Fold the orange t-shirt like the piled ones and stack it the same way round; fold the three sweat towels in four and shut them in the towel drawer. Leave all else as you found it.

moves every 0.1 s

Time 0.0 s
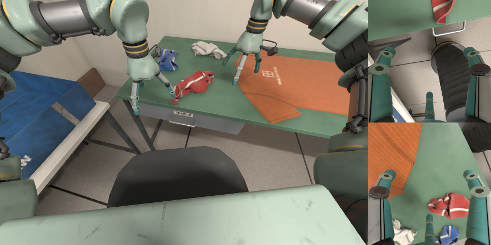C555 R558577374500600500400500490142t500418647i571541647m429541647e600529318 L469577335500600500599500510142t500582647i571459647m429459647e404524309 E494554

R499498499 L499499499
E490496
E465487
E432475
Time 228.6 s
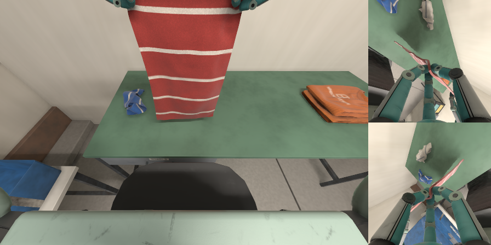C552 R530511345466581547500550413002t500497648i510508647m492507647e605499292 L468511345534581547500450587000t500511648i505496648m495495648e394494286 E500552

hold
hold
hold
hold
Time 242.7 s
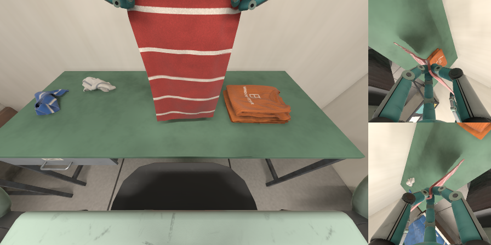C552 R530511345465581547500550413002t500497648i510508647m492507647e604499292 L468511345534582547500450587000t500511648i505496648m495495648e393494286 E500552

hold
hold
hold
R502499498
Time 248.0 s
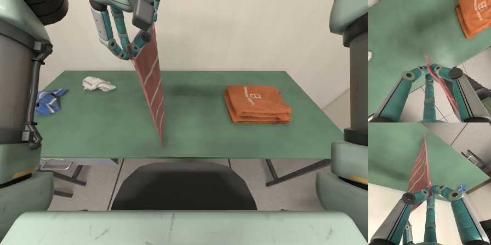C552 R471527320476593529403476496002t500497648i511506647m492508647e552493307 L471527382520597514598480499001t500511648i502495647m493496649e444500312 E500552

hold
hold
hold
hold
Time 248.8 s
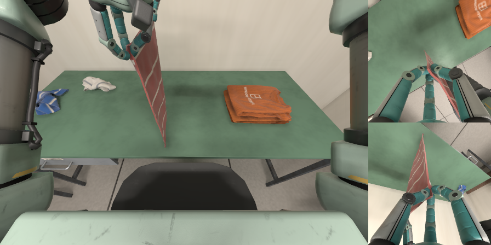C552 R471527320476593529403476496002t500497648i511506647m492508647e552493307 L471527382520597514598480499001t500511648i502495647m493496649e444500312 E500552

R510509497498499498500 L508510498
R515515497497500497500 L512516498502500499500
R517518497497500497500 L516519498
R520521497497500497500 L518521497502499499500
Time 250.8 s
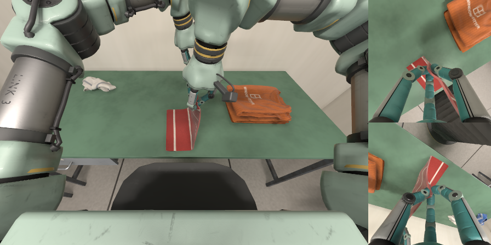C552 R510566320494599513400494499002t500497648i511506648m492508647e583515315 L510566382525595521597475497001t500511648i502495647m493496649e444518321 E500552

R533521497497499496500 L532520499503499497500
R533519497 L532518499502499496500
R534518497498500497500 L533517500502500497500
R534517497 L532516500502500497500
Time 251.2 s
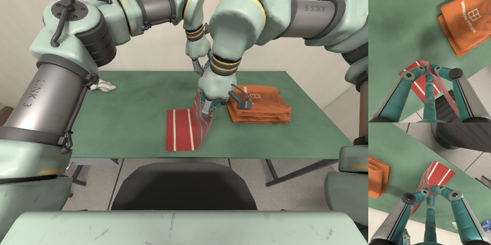C552 R521573321497599511400497499002t500497648i511506648m492508647e592520313 L520573382528593523596472497001t500511648i502495647m493496649e450523323 E500552

R533517497498500497500 L531516500502499497500
R530517497 L528516500503499496500
R526517497498499497500 L524516500
R519517496 L518516500503500496500
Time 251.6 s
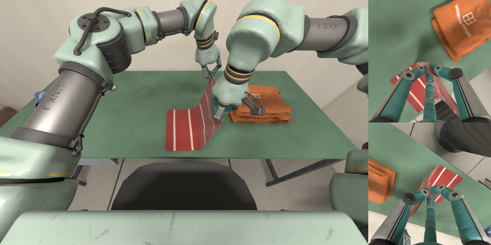C552 R530579321499599510400499499002t500497648i511506648m492508647e600524310 L530579382530592524595470496001t500511648i502495647m493496649e457527323 E500552

R513518497498500497500 L512517500
R507520497 L505519500
R502522497 L500520500501499498500
R497523496499499498500 L495522500500499498500
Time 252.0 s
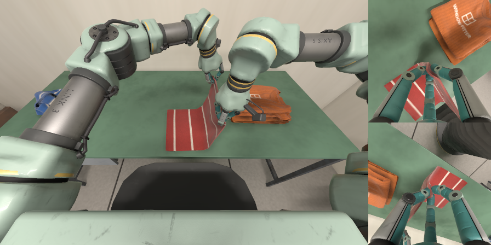C552 R534585321501600509400501500002t500497648i511506648m492508647e602527310 L534585382532591526595468496001t500511648i502495647m493496649e458532324 E500552

R494525496 L492523500
R491525496 L489524500
R489527496499500499500 L487525501500500499500
R484528497499500499500 L483527500499500499500
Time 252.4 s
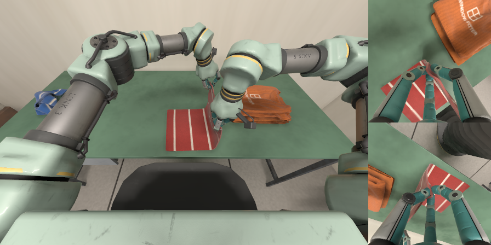C552 R532593321502600509400502499002t500497648i511506648m492508647e600532313 L531594382533591525594467496001t500511648i502495647m493496649e454536326 E500552

R480530497 L478528501498500500500
R473531497 L471530501497499500500
R467532496499500499500 L465531501497500500500
R463532496 L461531500497500500500
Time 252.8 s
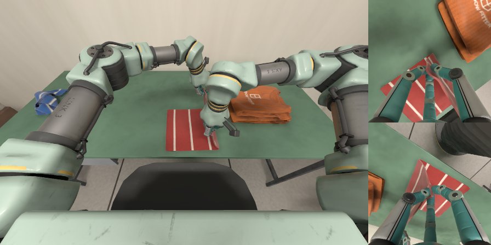C552 R524603321503600508400503500002t500497648i511506648m492508647e591539319 L524604382533592522594467496001t500511648i502495647m493496649e447542327 E500552

R462532496498499499500 L460529500497500500500
R466527496498499500500 L465525500
R473522496 L472520500498500500500
R483514496 L482512500
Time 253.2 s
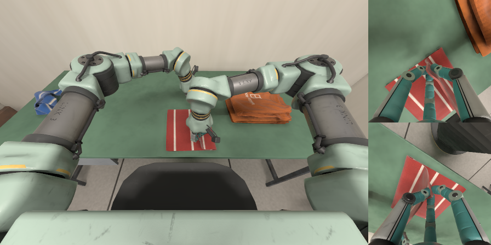C552 R513613320503600507400503499002t500497648i511506648m492508647e580546323 L513613382533592519594467497001t500511648i502495647m493496649e439548327 E500552

L490505500499499500500
L496500500
hold
hold
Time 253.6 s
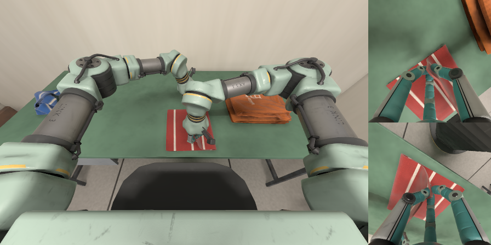C552 R511615320503600507400503499002t500497648i511506647m492508647e578548324 L510615382533593518594467497001t500511648i502495647m493496649e437549327 E500552

hold
hold
R494503497 L492501500
R488507497 L484505500499500500500
R480512497498500500500 L475510501498500500500
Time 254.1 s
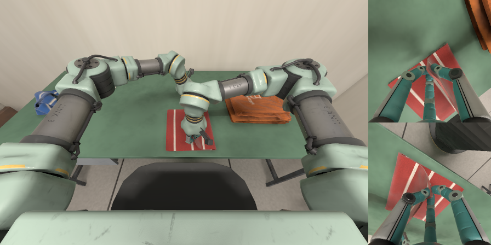C552 R508616320503600507400503499002t500497648i511506647m492508647e576549325 L507616382533593517594467497001t500511648i502495647m493496649e435549327 E500552

R475515497 L469513501
R472517497 L466515501498500499500
R471517497 L465516500498499499500
R473517497499499500500 L467516500498500499500
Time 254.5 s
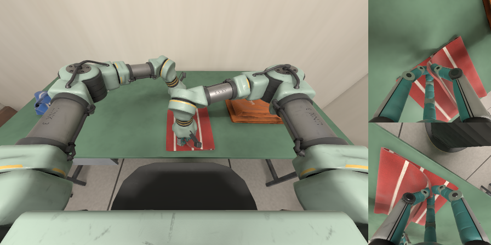C552 R499622320503600506400503500002t500497648i511506648m492508647e568553326 L497622382533593514594467498001t500511648i502495647m493496649e429552325 E500552

R475517497 L470515500498500499500
R478516497 L473514500498500500500
R480515497499500500500e480511501 L477513500
R482515497498500501500e482511500 L479513500499499500500
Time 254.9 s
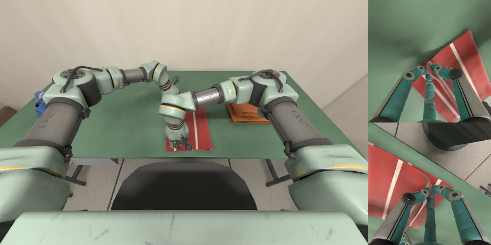C552 R492627320503600505400503499002t500497648i511506648m492508647e560557327 L489627382533594512594467498001t500511648i502495647m493496649e423556324 E500552

R483515496 L481513501499499500500
R485514496 L482512501499499500500
R487513497 L485511501
R490511497499499500500 L487509501499500500500
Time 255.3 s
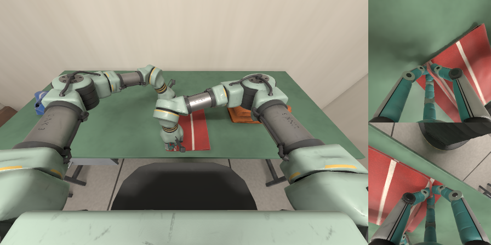C552 R487632320502600504400502500002t500497648i511506648m492508647e555561327 L484632382533594510594467499001t500511648i502495647m493496649e420559323 E500552

R492509497 L490506501
R495505497 L493503501
L496500500500499500500
hold
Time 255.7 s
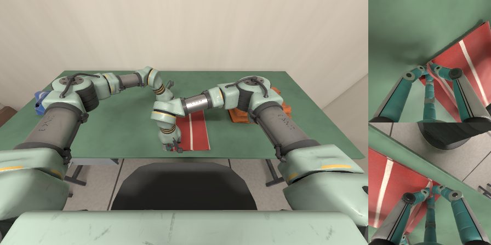C552 R485634320502600504400502499002t500497648i511506648m492508647e552562327 L481634382533594509594467499001t500511648i502495647m493496649e419560323 E500552

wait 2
Rt500534473i460478462m536476463 Lt500465474i463525458m540523457
R500499496t500522482i470483474m527482475 L499497501t500476483i474519473m530517471
R499499496t500496495i493496492m504495493 L498497501t500498495i499504493m505503491
R498499496t500480499i511507499m486505499 L497497501t500515499i519493499m486492498
R498499497t500476500i514510500m483508500 L497497500t500518500i523491500m482490499
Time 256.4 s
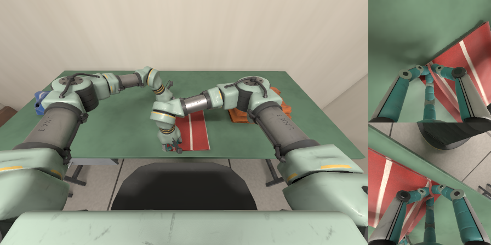C552 R484634320502600503400502499009t500489645i513505645m489507644e551563327 L481634382533594509594467499007t500514645i506495644m491495645e419560323 E500552

R498499498t500477501i514511502m483509502 L497497499t500517501i522490502m482489501
R498498499t500491500i507505501m492504501 L497497498t500506501i510495502m491495501
R497498499t500500501i501501500m499501500 L497497499i502499501m498499501
R496498499t500503500m501499500 L496498499t500498500
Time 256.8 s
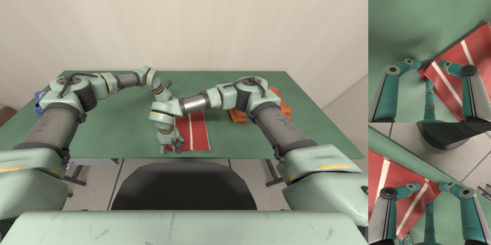C552 R483634320502600503400502499043t500470646i525515646m474515646e550563327 L479634382533594509594467499043t500529647i526486647m475485647e418560322 E500552

R496498499t500502500i499499500 L496498499
R496498499 L495498498
R495498499 L494498498
R492498499500500501500 L493497498
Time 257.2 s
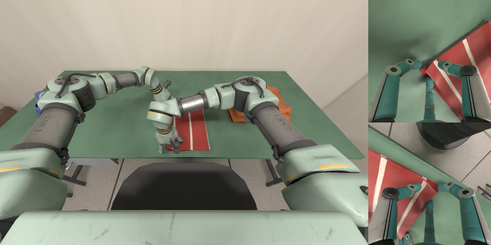C552 R482633320502600503400502499040t500472646i524514646m475514646e549563327 L478634382533594509594467499041t500528646i524486647m475486647e417560322 E500552

R489497499501500502500 L491497498
R486497499 L488496498
R483497499501500502500 L485496498
R481496499501500503500 L482495499
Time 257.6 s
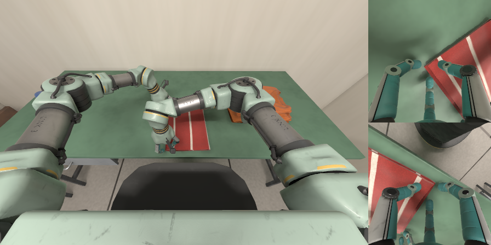C552 R477633320500600504400500499040t500472646i524514646m475514646e545563326 L474633382533594510594467499040t500528646i524486647m476486647e414559321 E500552

R481495498502500503500 L481495499
R485494498502500503500 L482494499
R489493498 L483493498500499501500
R495489500501496503500 L483489498499495502500
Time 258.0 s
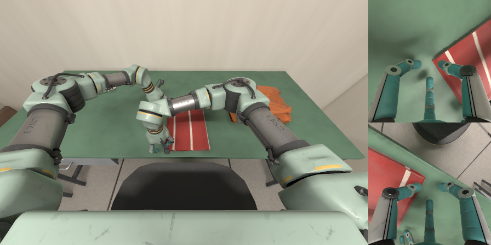C552 R472632319497600505400497499040t500472646i524514646m475514646e542563326 L468632382533594510594467499040t500528646i524486647m476486647e410558319 E500552

R501483501501493503500 L485484497498491504500
R506474502502490503500 L485476496497487505500
R509467503502489503500 L486470495497486505500
R511462503501488503500 L486466494497485505500
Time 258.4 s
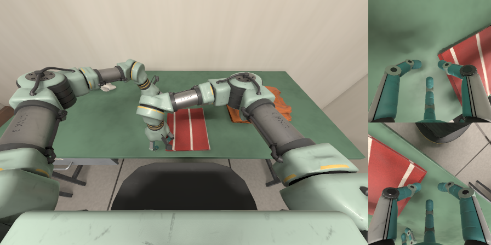C552 R472625320494600507401494489040t500472646i524514646m475514646e545558327 L462626381528595511595471512040t500528646i524486647m476486647e407553318 E500552

R511461503501488503500 L487465494496485505500
R510465502501488503500 L489469494496485506500
R508471502501489503500 L492474495496486506500
R506481501 L496483496498489504500
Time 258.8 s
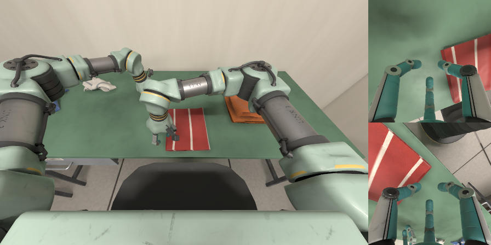C552 R475613322489599507403491476040t500472646i524514646m475514646e550551328 L458616380520597511593477529040t500528646i524486647m476486647e405545317 E500552

hold
hold
hold
hold
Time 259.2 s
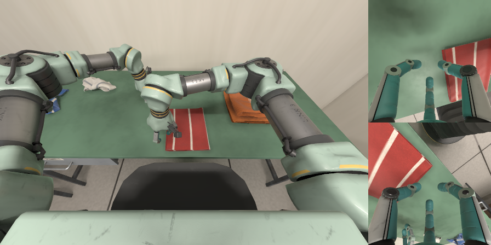C552 R475611322488599506404490473040t500472646i524514646m475514646e552549327 L457614380518598511592479534040t500528646i524486647m476486647e405543317 E500552

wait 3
R503499499 L503498499
L504498499
R503499499
hold
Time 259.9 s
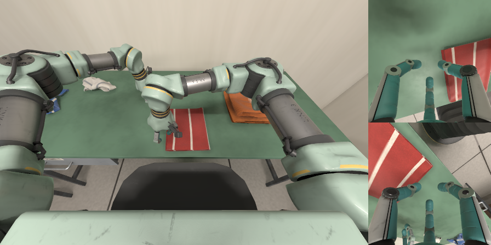C552 R476611322488599506404490473040t500472646i524514646m475514646e552549327 L458614380518598511592479534040t500528646i524486647m476486647e406543317 E500552

hold
hold
R513498503501494499500 L502498498499494501500
R525497506501488498500 L503498498498488501500
R539496510501484497500 L504497498498483501500
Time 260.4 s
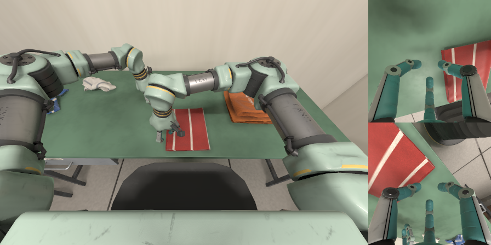C552 R479611323489599506406492468040t500472646i524514646m475514646e555548328 L458613380517598511590480539040t500528646i524486647m476486647e407542318 E500552

R547496512501483497500 L505497498498481501500
R553496514501482497500 L505497497498481501500
R557496515501482497500 L505497497497481501500
R560496516501482496500 L505497497497481501500
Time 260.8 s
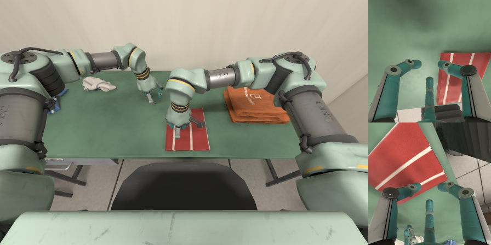C552 R495610328491599506414495450040t500472646i524514646m475514646e570545326 L459613379514598512580482558040t500528646i524486647m476486647e407542318 E500552

R561495517501483496500 L506497497497480501500
R560495519501483496500 L506497497498480501500
R556496520501483496500 L506497497498480501500
R551497521501482496500 L506496497498481501500
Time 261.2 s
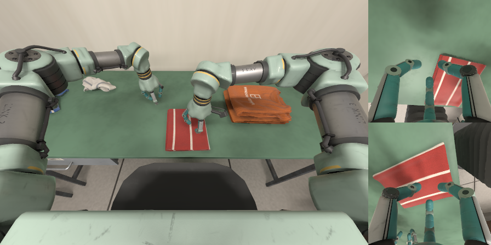C552 R514609334494600505425499434040t500472646i524514646m475514646e587541321 L461613379510599511565485575040t500528646i524486647m476486647e410541319 E500552

R544497523502482497500 L506496497498481501500
R538498527501480497500 L506496497498481501500
R533499532501478497500 L506497497498481501500
R530501538501476497500 L505497497497481501500
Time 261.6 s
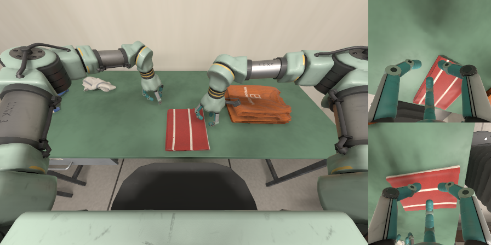C552 R528609343496600505441502419040t500472646i524514646m475514646e595538317 L463612378507599511547487587040t500528646i524486647m476486647e412540320 E500552

R527501544501476497500 L505497497497481501500
R525502549501476497500 L505497498497480501500
R523502551501475497500 L504498498498480501500
R521503550501475497500 L504498498498480501500
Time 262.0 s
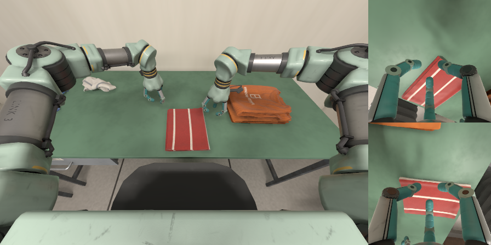C552 R536610358498600505466504406040t500472646i524514646m475514646e595537317 L464611378503600509527491596040t500528646i524486647m476486647e415539321 E500552

R519502547501475497500 L503498497498481501500
R516502539501475497500 L503497497498481501500
R512501531501477498500 L502498498498482501500
R508500519501483498500 L501498498498487501500
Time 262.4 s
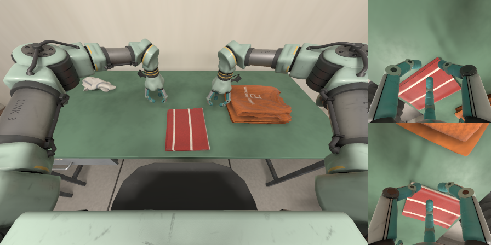C552 R542611372499600505493505400040t500472646i524514646m475514646e590538319 L465611377501600507505493600040t500528646i524486647m476486647e418539322 E500552

hold
hold
L500498498500499500500
R499499499
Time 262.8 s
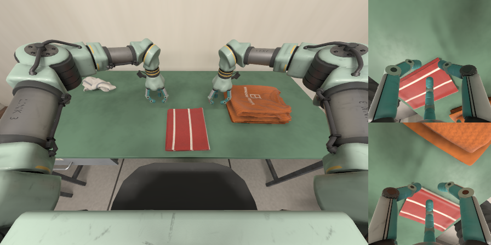C552 R543611375500600505501505400040t500472646i524514646m475514646e589538319 L465611377500600505499495600040t500528646i524486647m476486647e419539322 E500552

R499499499500500500500 L500499499
L500499499
hold
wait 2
R499499498 L498499498
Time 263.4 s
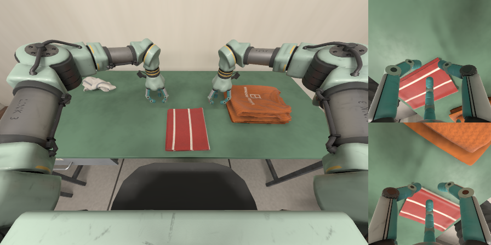C552 R543611375500600505501505400040t500472646i524514646m475514646e588538320 L465611377500600505499495600040t500528646i524486647m476486647e419539322 E500552

hold
hold
R499498498
hold
hold
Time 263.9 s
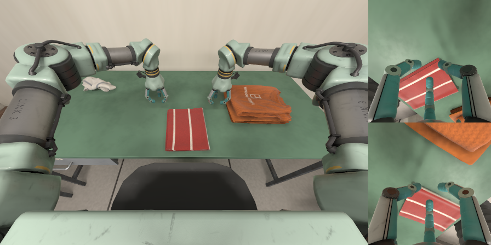C552 R543611375500600505501505400040t500472646i524514646m475514646e588538320 L465611377500600505499495600040t500528646i524486647m476486647e418539322 E500552

hold
R494503499500500501500t500497500i503502500m498502500 L505502498500500499500t500503500i502498500m498499500
R487507499499500502500 L511507498499500497500
R479512500499500503500t500498500 L519512497499500496500m498499500
R474514500499500504500 L523514497499500496500
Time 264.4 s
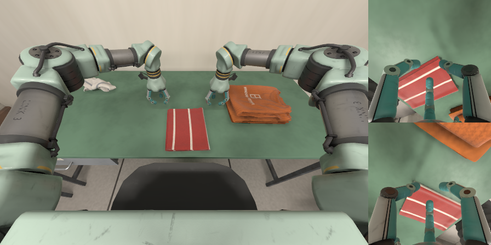C552 R539613375498600504501504400045t500469646i527516646m474515646e586540321 L468613377502600505499495600045t500531646i526485647m474485647e420541323 E500552

R471516500499500504500 L526516496499501496500i501500500
R470517499499500504500 L527518495499501496500
R471518499499500504500 L526519495499500496500
R472519499499500504500 L524519496499500496500
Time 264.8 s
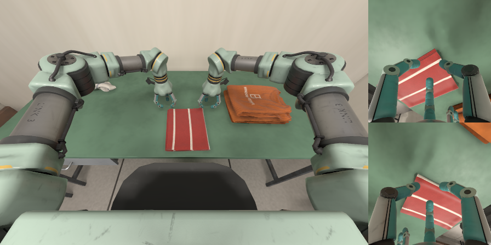C552 R530619375494600503501503400046t500469646i527516646m473516646e581545323 L477619376506600503499497600046t500531646i527485647m473485647e424546324 E500552

R477519499499500504500 L520518496499500496500
R483518499499500503500 L516518497
R489518499499500502500 L510518498499500498500
R493518499 L507518498
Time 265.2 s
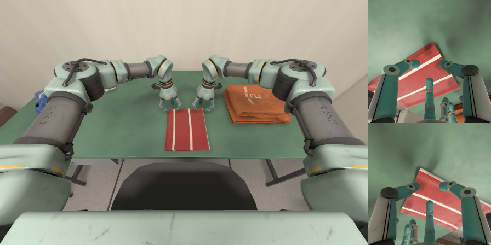C552 R523626375490600501501502400046t500469646i527516646m473516646e576550324 L483626375510600502499498600046t500531646i527485647m473485647e428551325 E500552

R496519499 L504518499
R497518499500500499500 L503519498500500501500
R497518499 L502518498
R498516498499500499500 L502517498499500501500
